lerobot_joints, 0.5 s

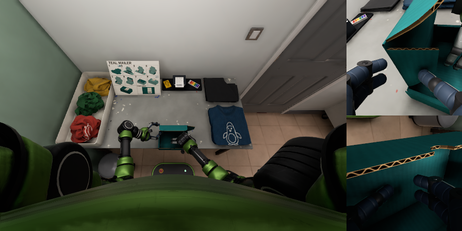R joints -37 -13 83 -16 -69 -44, 337 -17 31, 19 48 -85, -6 87 48, 27, tips 0 -23 146, 12 21 147, -12 21 146. L joints 13 -13 89 45 -102 -22, 394 106 144, 47 -70 -54, -88 -34 -33, 42, tips 0 28 145, 12 -31 147, -12 -32 147. Torso joints 838. Base. Head 0 65. Camera 90 2 1022, 43 0 -90, 0 -100 0
{"right_j1.pos": -36.7, "right_j2.pos": -12.9, "right_j3.pos": 83.2, "right_j4.pos": -16.4, "right_j5.pos": -69.1, "right_j6.pos": -44.1, "right_grip.pos": 22, "right_thumb_x.pos": 0.0, "right_thumb_y.pos": -23.2, "right_thumb_z.pos": 146.0, "right_index_x.pos": 11.5, "right_index_y.pos": 21.0, "right_index_z.pos": 146.9, "right_middle_x.pos": -11.5, "right_middle_y.pos": 21.0, "right_middle_z.pos": 146.5, "left_j1.pos": 13.2, "left_j2.pos": -12.5, "left_j3.pos": 88.8, "left_j4.pos": 44.6, "left_j5.pos": -102.3, "left_j6.pos": -21.8, "left_grip.pos": 34, "left_thumb_x.pos": 0.0, "left_thumb_y.pos": 27.9, "left_thumb_z.pos": 145.3, "left_index_x.pos": 11.5, "left_index_y.pos": -31.5, "left_index_z.pos": 146.6, "left_middle_x.pos": -11.5, "left_middle_y.pos": -31.8, "left_middle_z.pos": 146.9, "t1.pos": 837.9, "forward.pos": 0.0, "left.pos": 0.0, "turn_left.pos": 0.0, "pan.pos": 0.1, "tilt.pos": 64.8}

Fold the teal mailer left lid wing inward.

{"right_j1.pos": -36.4, "right_j2.pos": -12.6, "right_j3.pos": 81.7, "right_j4.pos": -16.4, "right_j5.pos": -68.0, "right_j6.pos": -44.2, "right_grip.pos": 38, "right_thumb_x.pos": 0.0, "right_thumb_y.pos": -44.2, "right_thumb_z.pos": 149.0, "right_index_x.pos": 11.5, "right_index_y.pos": 21.5, "right_index_z.pos": 147.7, "right_middle_x.pos": -11.5, "right_middle_y.pos": 21.4, "right_middle_z.pos": 146.4, "left_j1.pos": 8.5, "left_j2.pos": -9.6, "left_j3.pos": 85.0, "left_j4.pos": 48.1, "left_j5.pos": -101.1, "left_j6.pos": -15.9, "left_grip.pos": 20, "left_thumb_x.pos": 0.0, "left_thumb_y.pos": 19.5, "left_thumb_z.pos": 145.2, "left_index_x.pos": 11.5, "left_index_y.pos": -22.3, "left_index_z.pos": 146.6, "left_middle_x.pos": -11.5, "left_middle_y.pos": -20.9, "left_middle_z.pos": 146.9, "t1.pos": 837.0, "forward.pos": -0.1, "left.pos": 0.1, "turn_left.pos": 0.0, "pan.pos": 0.1, "tilt.pos": 64.6}
